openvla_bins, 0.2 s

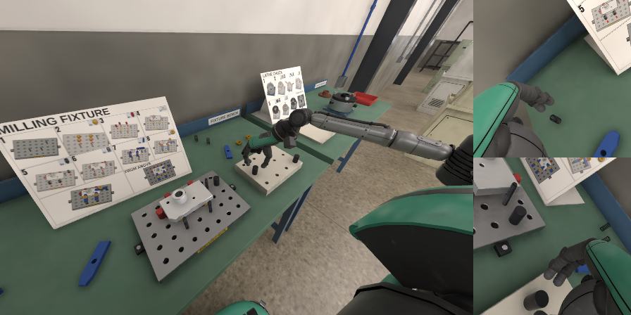R 71 21 581, -4 76 64, -95 -23 22, 38, tips 15 20 124, 23 73 125, 6 73 125, -10 40 66, -21 39 59. L -546 195 205, -4 76 65, 59 55 -60, 95, tips 15 8 124, 23 -102 125, 6 -102 126, -10 -40 66, -22 -40 59. Base. Head -26 35. Camera 476, 4 -76 -65

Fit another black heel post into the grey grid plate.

128 134 133 127 128 128 81 128 129 128 128 127 128 128 127 128 128 128 128 128 128 128 128 128 128 128 128 128 251 128 128 128 128 128 128 128 128 128 128 128 128 128 128 128 128 128 128 128 128
